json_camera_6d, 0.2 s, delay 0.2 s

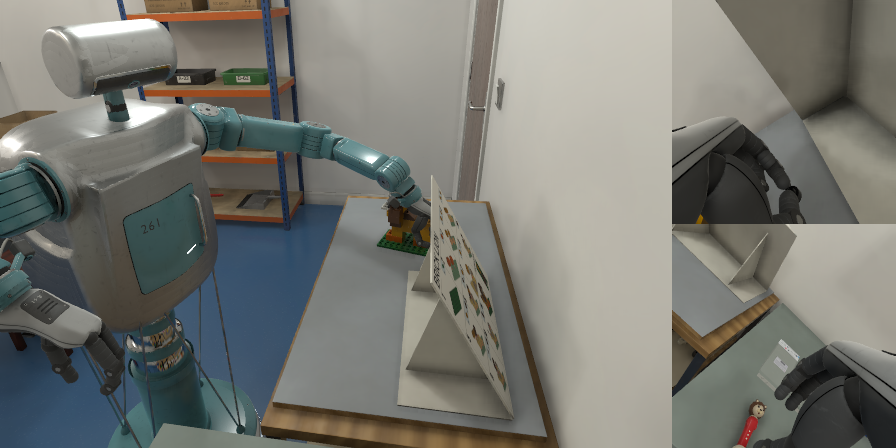R -321 199 582, 4 89 46, 98 5 -17, 43, tips 15 18 124, 21 76 125, 4 76 126. L 248 65 1142, 3 95 30, -100 0 8, 0, tips 18 -34 106, 19 -54 108, 7 -44 68. Base. Camera 659, -4 -88 -47
{"right": {"position": [-0.321, 0.199, 0.582], "rotation": [0.176, -0.462, 0.869, 0.984, 0.047, -0.174], "gripper": 0.043, "thumb": [0.015, 0.018, 0.124], "index": [0.021, 0.076, 0.125], "middle": [0.004, 0.076, 0.126]}, "left": {"position": [0.248, 0.065, 1.142], "rotation": [-0.071, 0.304, -0.950, -0.997, 0.002, 0.076], "gripper": 0.000, "thumb": [0.018, -0.034, 0.106], "index": [0.019, -0.054, 0.108], "middle": [0.007, -0.044, 0.068]}, "base": [0.000, 0.000, 0.000]}

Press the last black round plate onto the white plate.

{"right": {"position": [-0.321, 0.199, 0.582], "rotation": [0.176, -0.461, 0.869, 0.984, 0.047, -0.174], "gripper": 0.044, "thumb": [0.015, 0.017, 0.124], "index": [0.021, 0.077, 0.125], "middle": [0.004, 0.076, 0.126]}, "left": {"position": [0.199, -0.009, 1.145], "rotation": [0.335, 0.269, -0.903, -0.938, 0.192, -0.290], "gripper": 0.000, "thumb": [0.018, -0.038, 0.104], "index": [0.019, -0.051, 0.106], "middle": [0.007, -0.044, 0.067]}, "base": [0.000, 0.000, 0.000]}
